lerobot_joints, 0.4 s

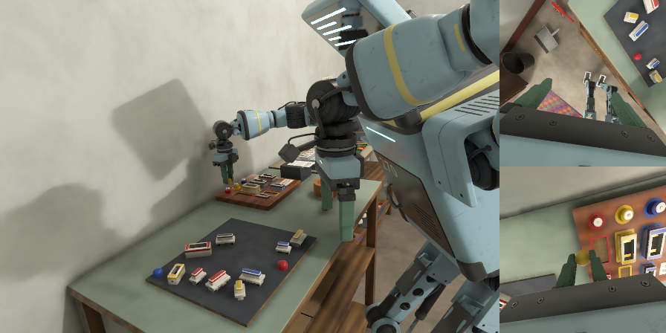R joints 111 52 -90 67 -91 86 -131, 590 -449 106, 0 0 -100, -57 -82 0, 25. L joints 7 133 32 133 126 -68 55, 345 259 267, 0 0 -100, 0 -100 0, 110. Torso joints 420. Base. Camera 488 774 539, 1 -95 -30, -100 2 -9
{"right_j1.pos": 110.8, "right_j2.pos": 52.4, "right_j3.pos": -89.7, "right_j4.pos": 66.8, "right_j5.pos": -90.9, "right_j6.pos": 86.0, "right_j7.pos": -131.0, "right_grip.pos": 23, "left_j1.pos": 7.2, "left_j2.pos": 132.7, "left_j3.pos": 31.9, "left_j4.pos": 133.2, "left_j5.pos": 125.6, "left_j6.pos": -68.5, "left_j7.pos": 55.2, "left_grip.pos": 100, "t1.pos": 420.3, "forward.pos": 0.0, "left.pos": 0.0, "turn_left.pos": 0.0}

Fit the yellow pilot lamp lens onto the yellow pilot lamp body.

{"right_j1.pos": 108.6, "right_j2.pos": 57.0, "right_j3.pos": -88.7, "right_j4.pos": 58.4, "right_j5.pos": -91.1, "right_j6.pos": 84.1, "right_j7.pos": -144.1, "right_grip.pos": 0, "left_j1.pos": 7.2, "left_j2.pos": 132.7, "left_j3.pos": 31.9, "left_j4.pos": 133.2, "left_j5.pos": 125.6, "left_j6.pos": -68.5, "left_j7.pos": 55.2, "left_grip.pos": 100, "t1.pos": 420.2, "forward.pos": -0.2, "left.pos": -0.1, "turn_left.pos": 0.0}
